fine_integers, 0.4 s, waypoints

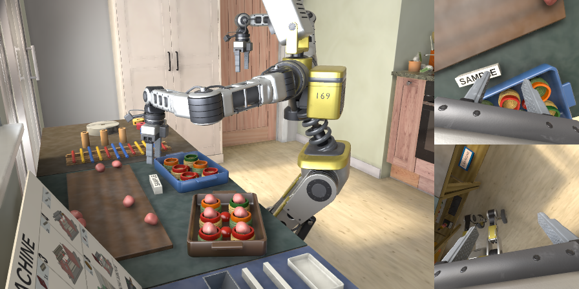R 349 -307 311, 0 0 -100, 0 -100 0, 110. L 441 343 83, 9 2 -100, 18 -98 0, 58. Base. Camera -219 1364 502, 37 -88 -30, -92 -38 -2
34917,-30740,31082,31409,-2,14,11000,44143,34250,8279,-31156,-2764,-1387,5847,0,0,0

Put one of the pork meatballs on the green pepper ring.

34918,-30751,31074,31417,-4,2,11000,53647,33427,8229,-31163,-3890,-606,5247,0,0,-3
